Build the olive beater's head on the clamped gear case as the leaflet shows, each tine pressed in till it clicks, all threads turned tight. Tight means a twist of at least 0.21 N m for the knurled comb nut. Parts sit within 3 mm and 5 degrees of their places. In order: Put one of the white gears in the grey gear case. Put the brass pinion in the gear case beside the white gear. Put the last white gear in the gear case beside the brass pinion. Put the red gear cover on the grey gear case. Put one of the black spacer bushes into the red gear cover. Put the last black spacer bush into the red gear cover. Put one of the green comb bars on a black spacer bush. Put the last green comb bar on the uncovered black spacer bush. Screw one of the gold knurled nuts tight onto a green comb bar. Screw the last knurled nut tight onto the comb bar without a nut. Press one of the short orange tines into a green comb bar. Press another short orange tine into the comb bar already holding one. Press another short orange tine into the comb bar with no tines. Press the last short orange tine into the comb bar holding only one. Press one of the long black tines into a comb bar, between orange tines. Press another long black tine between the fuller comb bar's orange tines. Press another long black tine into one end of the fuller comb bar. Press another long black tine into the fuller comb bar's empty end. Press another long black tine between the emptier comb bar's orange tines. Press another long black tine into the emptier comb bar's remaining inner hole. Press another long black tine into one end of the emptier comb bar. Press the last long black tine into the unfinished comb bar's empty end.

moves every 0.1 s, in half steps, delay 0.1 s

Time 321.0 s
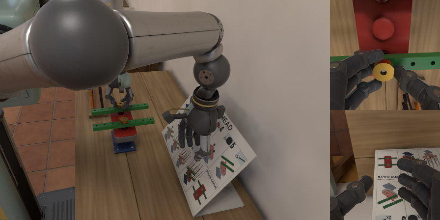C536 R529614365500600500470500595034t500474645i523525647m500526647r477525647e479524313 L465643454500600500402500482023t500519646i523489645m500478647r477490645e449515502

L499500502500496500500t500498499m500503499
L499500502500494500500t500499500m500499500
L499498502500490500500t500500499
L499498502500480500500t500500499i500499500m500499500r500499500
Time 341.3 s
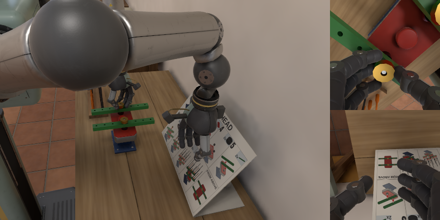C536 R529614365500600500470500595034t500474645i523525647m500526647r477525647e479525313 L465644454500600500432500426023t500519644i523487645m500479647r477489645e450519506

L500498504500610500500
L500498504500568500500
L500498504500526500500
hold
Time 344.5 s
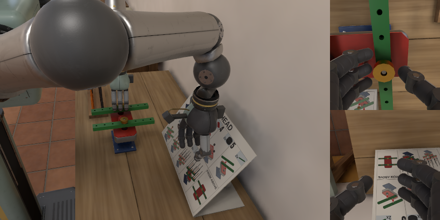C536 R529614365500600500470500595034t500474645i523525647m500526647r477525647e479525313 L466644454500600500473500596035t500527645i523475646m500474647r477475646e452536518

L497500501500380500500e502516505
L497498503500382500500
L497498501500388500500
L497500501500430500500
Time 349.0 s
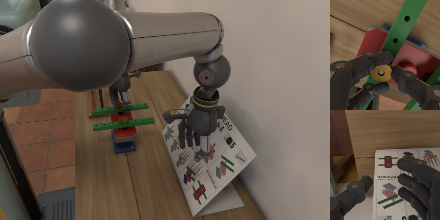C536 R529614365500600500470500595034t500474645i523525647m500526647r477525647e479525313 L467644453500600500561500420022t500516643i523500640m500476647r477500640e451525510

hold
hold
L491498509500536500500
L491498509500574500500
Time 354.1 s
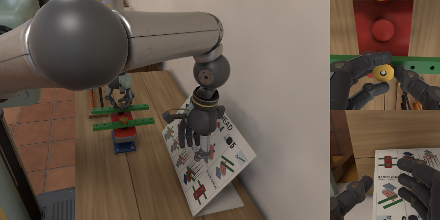C536 R529614365500600500470500595034t500474645i523525647m500526647r477525647e479525314 L465644454499600500402499480029t500520645i523499640m500473647r477500639e449515502

L500500504500482500500t500505499i500484504m500494500r500479505
L500498504500444500500t500506499i500481505m500496499r500473506
L498498504500406500500t500506499i500483505m500499499r500480505
L497500501500388500500t500504500i500489503m500502499r500491503e504518515
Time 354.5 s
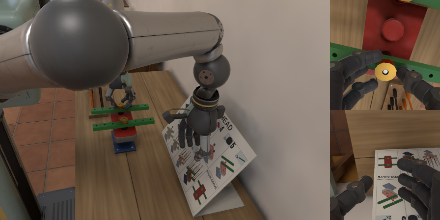C536 R529614365500600500470500595034t500474645i523525647m500526647r477525647e479525314 L466643454500600500413500451039t500525644i523484644m500468647r477480644e449516503

L496500500500384500500t500501500i500494502m500503500
L496498500501384498500t500500501i500496501m500503500
L497500501501384498500m500503500e504518515
L497500501500386500500m500503500
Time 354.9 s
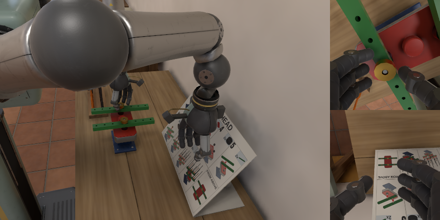C536 R529614365500600500470500595034t500474645i523525647m500526647r477525647e479525313 L466644454500600500481500402038t500527644i523476646m500471646r477475646e450520508

L497498501500384500500m500503500
L497498501500384500500m500503500e503518512
L497500501500392500500
L497500501500432500500
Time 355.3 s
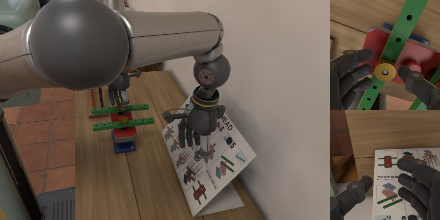C536 R529614365500600500470500595034t500474645i523525647m500526647r477525647e479525313 L466644454500600499570500428035t500527645i523475646m500475646r477475646e451525511

L497498501500476500500
L497498501
hold
Lt500498500i500501500m500501500r500501500
L497500501500504500500t500495500i500504500m500504500r500505500
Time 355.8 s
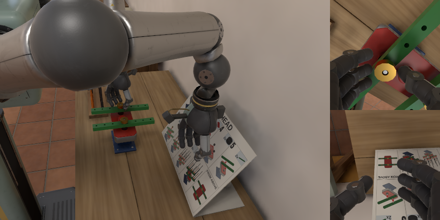C536 R529614365500600500470500595034t500474645i523525647m500526647r477525647e479525313 L466644454500600499577500436034t500527645i523475646m500475646r477475646e451526512

L497500501500506500500t500495500
L497498501500510500500t500495500i500504500m500504500
L497498501500514500500t500499500i500504500m500504500r500505500
L497498501500522500500i500504500m500505500
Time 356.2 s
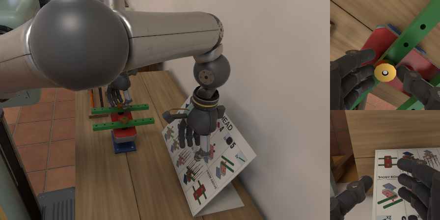C536 R529614365500600500470500595034t500474645i523525647m500526647r477525647e479525313 L466644454500600500574500433028t500524645i523479646m500478646r477479646e451526512

L497498501500528500500t500501500i500504500m500499500r500504500
L497500501500520500500t500496499i500499500m500501500r500500499
Lt500491497i500501499m500503498r500502499
Lt500486496i500504499m500507498r500504499
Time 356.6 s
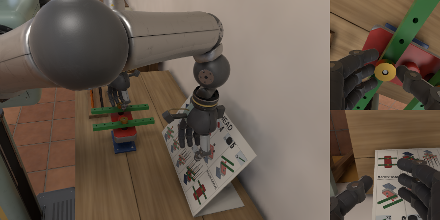C536 R529614365500600500470500595034t500474645i523525647m500526647r477525647e479525313 L466644454499600500562500422027t500524645i523483646m500479647r477483646e451525511

Lt500486496m500508498r500505499
L497498503t500485494i500506498m500510497r500506498
L496498505501502498500t500475488i500510496m500517494r500510496
L496498505501504498500t500469483i500513495m500521492r500512495
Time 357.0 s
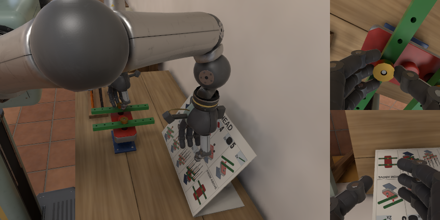C536 R529614365500600500470500595034t500474645i523525647m500526647r477525647e479525313 L466644454499600500562500421023t500519644i523486645m500479647r477487645e451525511

L496498505500504500500t500469483m500522492
L495498506500504500500t500469483i500508497m500525491r500508497
L492498507500506500500m500527490
L492496507500512500500m500528490
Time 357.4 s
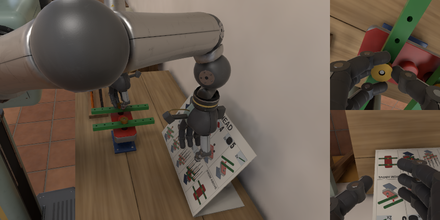C536 R530614365500600500470500595034t500474645i523525647m500526647r477525647e479525313 L466644453500600500559500419021t500516643i523498640m500477647r477499640e451525511

L492496507500530500500i500501500r500501500e497490497
L494498508500550500500e497486492
L493498510500560500500
L491498509500558500500
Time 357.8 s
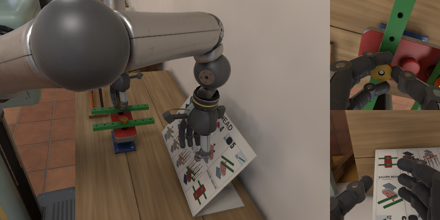C536 R529614365500600500470500595034t500474645i523525647m500526647r477525647e479525313 L466644453500600500541500409021t500515643i523500640m500476647r477501640e451523509

L491498509500538500500t500472484m500530488
hold
Lm500531487
hold
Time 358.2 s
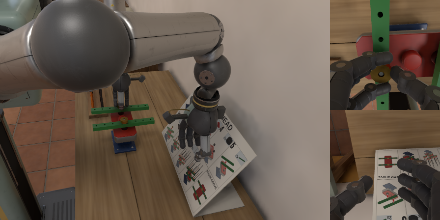C536 R530614365500600500470500595034t500474645i523525647m500526647r477525647e479525313 L467644453500600499515499401021t500515643i523500640m500476648r477503639e451522509

L489498510502506501500
L489498510502528501500
L489498510500552500500
L489498510499564502500t500472484r500495503
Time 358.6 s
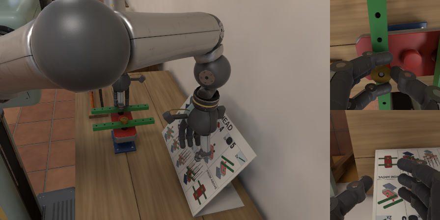C536 R530614365500600500470500595034t500474645i523525647m500526647r477525647e479525313 L467644453500600500507500400021t500515643i523500640m500477647r477504638e451522508

L486500511501562503500e498488490
L485498513502540501500t500470482m500525491r500494504
hold
hold
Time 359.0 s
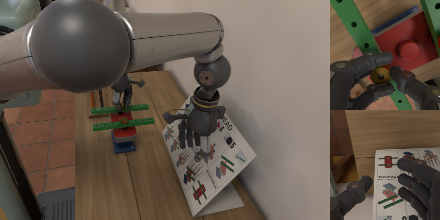C536 R529614364500600500470500595034t500474645i523525647m500526647r477525647e479525313 L467644452500600499469500405020t500514643i523500640m500477647r477507637e450520506

L488500516
L497498503500500500500
hold
hold
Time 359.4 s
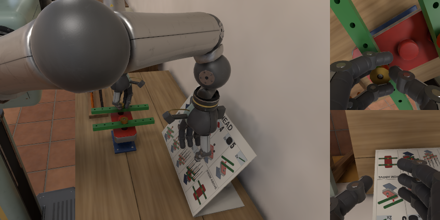C536 R529614365500600500470500595034t500474645i523525647m500526647r477525647e479525314 L467644452500600500469500405020t500513643i523500640m500475648r477506637e451520506

Lt500474484m500529490r500495503
L497498501500500500500
hold
hold
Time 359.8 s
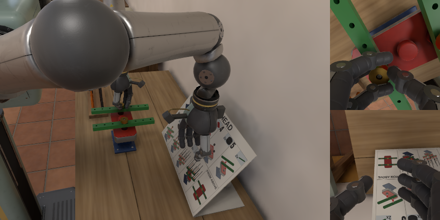C536 R529614365500600500470500595034t500474645i523525647m500526647r477525647e479525314 L467644452500600500470500405019t500511643i523500640m500474648r477506637e451520505

hold
L497498501500500500500
Lt500476485m500531489r500497503
hold
